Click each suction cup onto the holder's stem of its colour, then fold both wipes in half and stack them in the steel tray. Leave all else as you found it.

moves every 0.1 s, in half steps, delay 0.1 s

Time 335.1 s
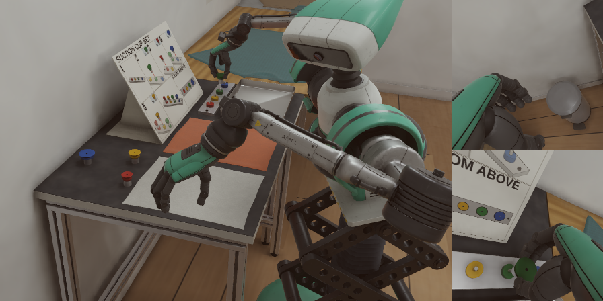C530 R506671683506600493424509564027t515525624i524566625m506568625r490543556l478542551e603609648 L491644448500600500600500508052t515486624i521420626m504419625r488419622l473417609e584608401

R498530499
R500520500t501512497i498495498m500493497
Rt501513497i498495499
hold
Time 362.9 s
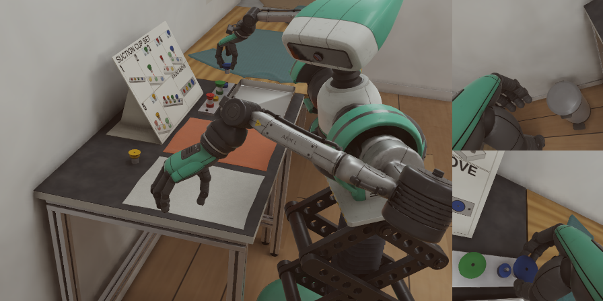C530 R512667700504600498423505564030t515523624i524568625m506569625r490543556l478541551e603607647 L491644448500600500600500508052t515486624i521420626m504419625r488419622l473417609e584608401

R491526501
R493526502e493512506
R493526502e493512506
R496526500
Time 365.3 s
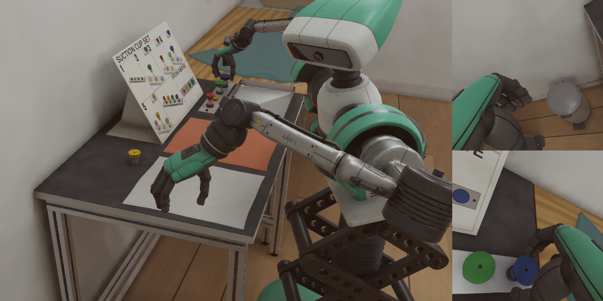C530 R510677700503600497423504564054t514512624i524580625m506581625r490541562l479539556e601610649 L491644448500600500600500508052t515486624i521420626m504419625r488419622l473417609e584608401

R503482499503500503500r500500502l500500502
R505468498504502506500
R518468485504502506500l500500502
R531482473
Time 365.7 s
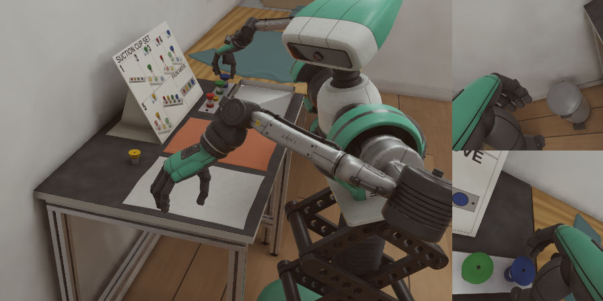C530 R510674700502600499423502564054t514512624i523580625m506581625r490540566l478539558e602609648 L491644448500600500600500508052t515486624i521420626m504419625r488419622l473417609e584608401

R536500473
R529512479
R515518489
R506520496
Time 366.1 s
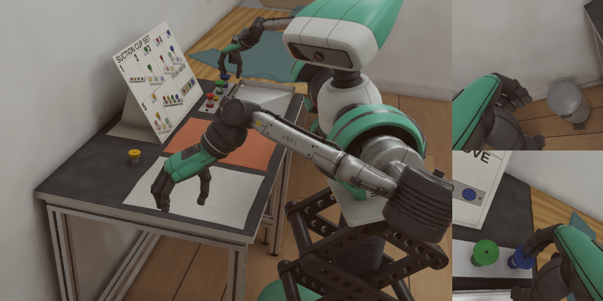C530 R515673696500600500424500565054t514512624i523580625m506581625r490540566l478539560e609606644 L491644448500600500600500508052t515486624i521420626m504419625r488419622l473417609e584608401

R501520498
R501524498498498499500i500501500m501500500
R500526500
R500528500m501500501
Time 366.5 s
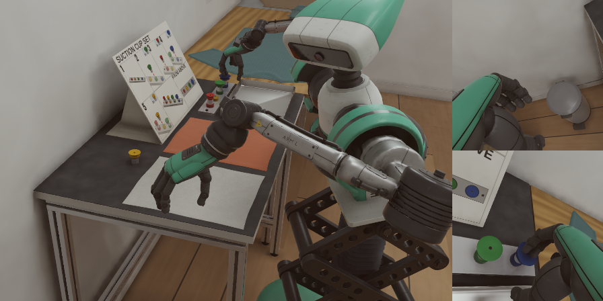C530 R516674695498600501424498565053t514512624i523580625m506581624r490540566l478539560e610606644 L491644448500600500600500508052t515486624i521420626m504419625r488419622l473417609e584608401

R502528501i501502501
Rm501501502
hold
Rm500502502
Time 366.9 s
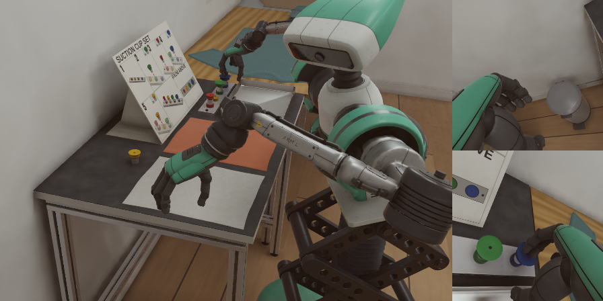C530 R517675695497600502423497564053t514512624i524580625m506580624r490540566l478539560e610606644 L491644447500600500600500508052t515486624i521420626m504419625r488419622l473417609e584608401

hold
R499512497t501502500i500500501m500500501
R498486495t501507500i500497500m500498500r500500499l501500499
R488462474496494494500t501514499i499493499m500493499r500500497l501500497
R477446440499486497500t501521497i499489499m500490498
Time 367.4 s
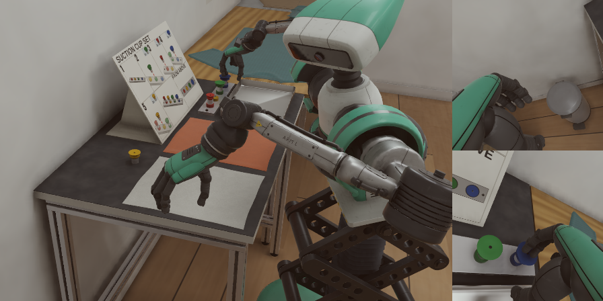C530 R517674694499600501423499564050t515515624i524580626m506580625r490540566l478539559e610606643 L491644448500600500600500508052t515486624i521420626m504419625r488419622l473417609e584608401

R468454409499480497500t500496500i500501500m500500501r500500501l500500501
R463476394498478499500m500504501l500500502
R458494390498476499500e497502503
R459502388498474499500l500500501
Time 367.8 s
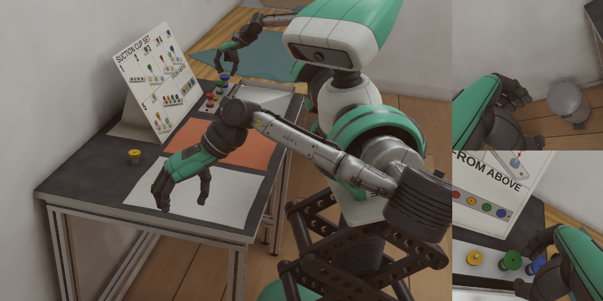C530 R511666679500600500416500555041t515520624i523576625m506576625r490540565l479539559e611603642 L491644448500600500600500508052t515486624i521420626m504419625r488419622l473417609e584608401

R459500386498474499500
R459498386500476500500
R459498386499476502500
R457500388497474501500
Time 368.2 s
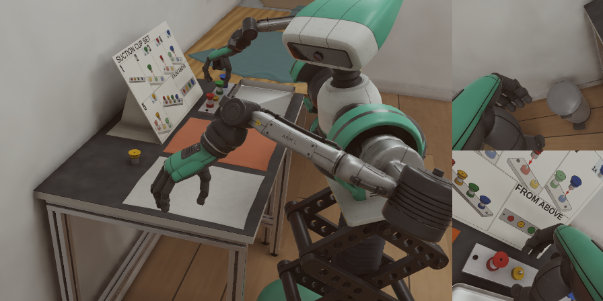C530 R503666657500600500408500540047t515516624i524577625m506578625r490540566l478539560e609604643 L491644448500600500600500508052t515486624i521420626m504419625r488419622l473417609e584608401

R459500388498474499500
R459502388498474499500
R459500386499476502500e441528527
R459500386499476502500
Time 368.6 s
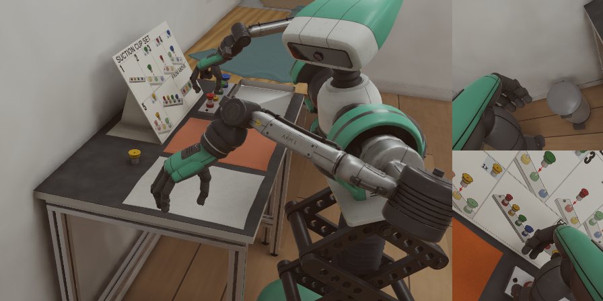C530 R494666634500600500403500523047t515516624i524577625m506578625r490540566l478539560e600606647 L491644448500600500600500508052t515486624i521420626m504419625r488419622l473417609e584608401

R459498386500474500500
R459500388498474499500
R459500388500476500500
R459500386499476502500
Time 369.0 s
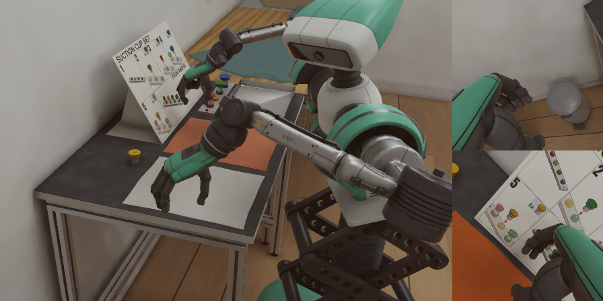C530 R486666611500600500400500505047t515516624i524577625m506578625r490540566l478539560e584614653 L491644448500600500600500508052t515486624i521420626m504419625r488419622l473417609e584608401

R457500388499474502500
R451500390498474499500
R443500395500474500500
R433498400499474502500e379578446
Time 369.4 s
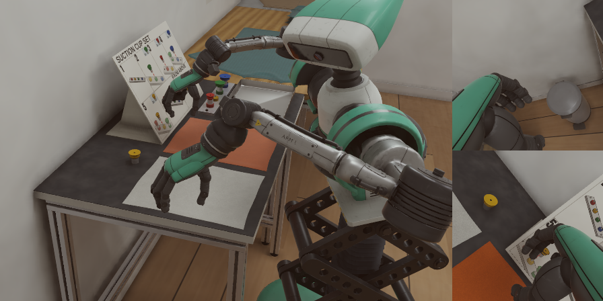C530 R477666589500600500401500488047t515516624i524577625m506578625r490540566l478539560e561630652 L491644448500600500600500508052t515486624i521420626m504419625r488419622l473417609e584608401

R424500407499474502500e387558436
R416500415499476502500
R412506422500476500500
R410512428499476502500
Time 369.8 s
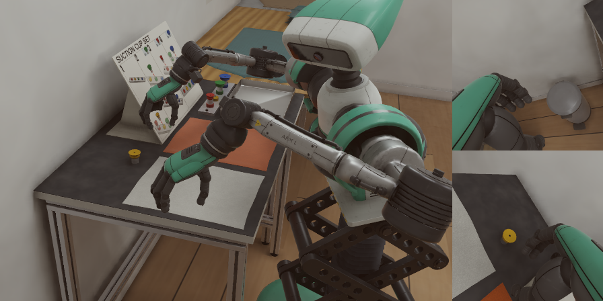C530 R462666571500600500404500471047t515516624i524577625m506578625r490540566l478539560e538644640 L491644448500600500600500508052t515486624i521420626m504419625r488419622l473417609e584608401

R426524442499480502500
R455540466499488502500
R481540487499494502500
R494524498
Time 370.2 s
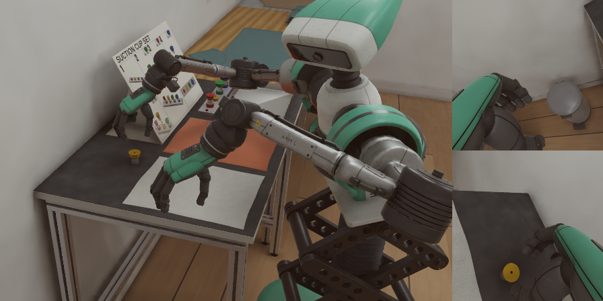C530 R448670559501600500409501458047t515516624i524577625m506578625r490540566l478539560e525648627 L490644448500600500600500508052t515486624i521420626m504419625r488419622l473417609e584608401

hold
hold
hold
R502522505
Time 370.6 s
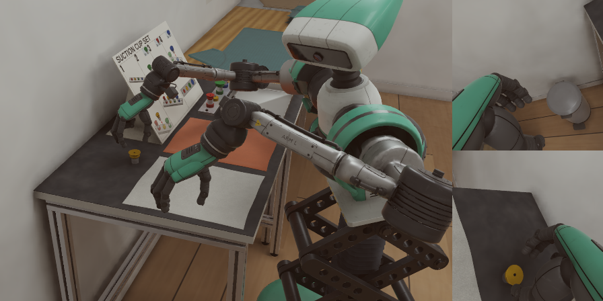C530 R447673558500600500410500457047t515516624i524577625m506578625r490540566l478539560e525650627 L491644448500600500600500508052t515486624i521420626m504419625r488419622l473417609e584608401

R504542508
R502554505
R501544503
R499528502
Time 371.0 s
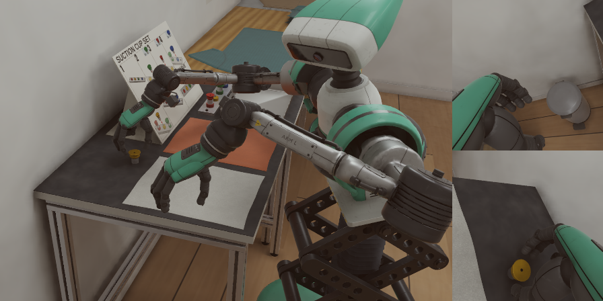C530 R447681559500600500410500457047t515516624i524577625m506578625r490540566l478539560e527652628 L491644448500600500600500508052t515486624i521420626m504419625r488419622l473417609e584608401

R502512501
hold
hold
hold
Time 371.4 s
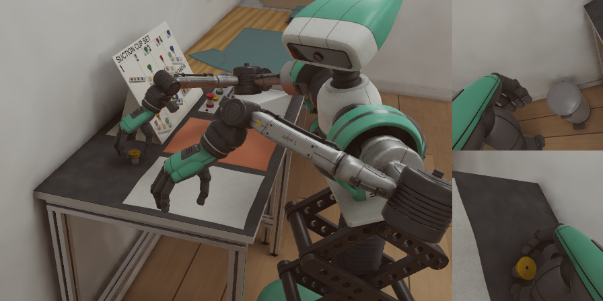C530 R447683559500600500410500457047t515516624i524577625m506578625r490540566l478539560e528653628 L491644448500600500600500508052t515486624i521420626m504419625r488419622l473417609e584608401

Rt500505500i500496500m500495500
hold
Rt500505500i500496500m500495500
R500498500t500504500i500496500m500495500
Ri500496500m500495500
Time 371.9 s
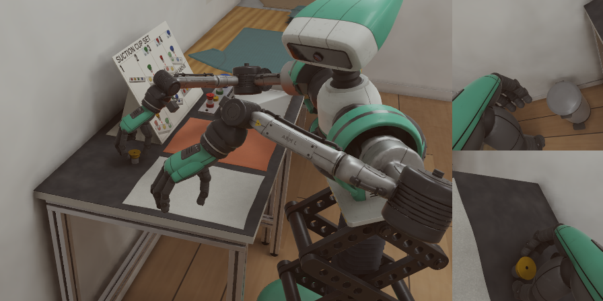C530 R447683559500600500410500457037t515521624i524573625m506572625r490540566l478539560e528653628 L491644448500600500600500508052t515486624i521420626m504419625r488419622l473417609e584608401

Rt500503500i500496500m500495500
Rt500503500i500496500m500495500
Rt499504500i500496500m500500501
Rt499499500i500496500m500501500
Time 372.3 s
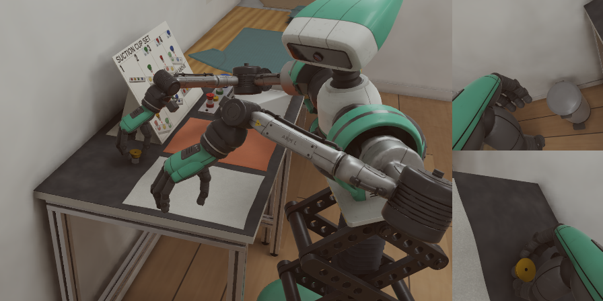C530 R447683559500600500409500457030t516523624i524568625m506568626r490540566l478539560e528653628 L491644448500600500600500508052t515486624i521420626m504419625r488419622l473417609e584608401

Ri500496500
Rt501504500i500499500m500496499
Rt501513498i499496499m500493498r500500498l500501498
Rm500493498r500500497l501500497
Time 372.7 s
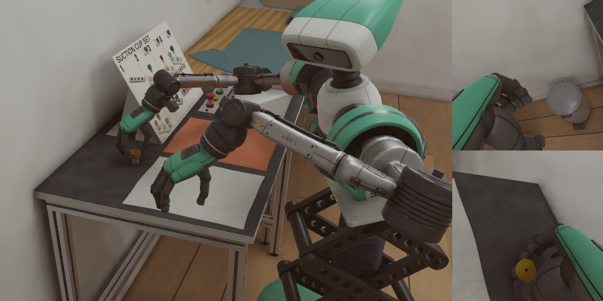C530 R447683559500600500410500457028t515524624i524566625m506567625r490540566l478539560e528653628 L491644448500600500600500508052t515486624i521420626m504419625r488419622l473417609e584608401

Rt501512497i499494498m500493498r500500497l501501497
Rt500512497m499492497r500500497l501501497
Rt500514497i499492498m499491497r500500497
Rr500500497l500500498
